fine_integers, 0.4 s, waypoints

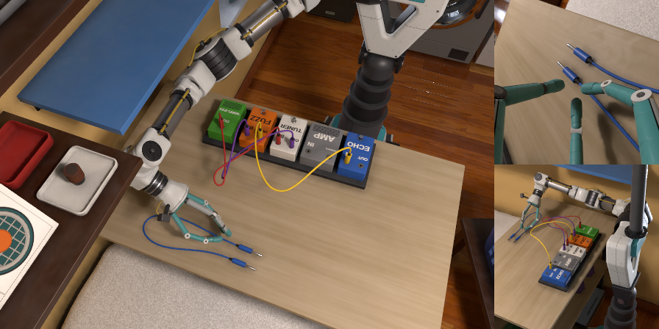R 721 -247 828, 3 75 -66, -3 -65 -76, 20, tips 0 -25 200, 11 7 200, -10 6 200. Base. Camera 1091 -6 1842, -49 -22 -84, -37 93 -2
72133,-24719,82761,-22852,472,-237,2026,0,-2452,19969,1129,661,19997,-1049,580,19977,0,0,0

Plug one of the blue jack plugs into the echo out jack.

72123,-23510,82386,-22852,473,-237,1851,0,-2459,19965,945,578,19927,-958,504,19953,2,-2,0
